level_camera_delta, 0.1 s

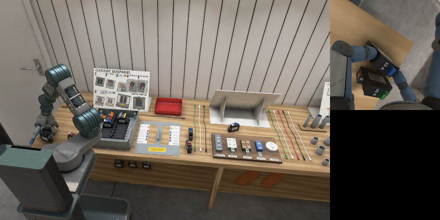R -757 1081 1022, -28 94 -20, -92 -20 35, 48, tips 0 -33 156, 110 0 149, 0 34 157, -111 0 149. Base. Camera 1939, 1 65 76, 100 -1 0

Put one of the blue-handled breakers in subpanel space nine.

R500491500500500500485t500512496i493500504m500475489r505500504 B500500500
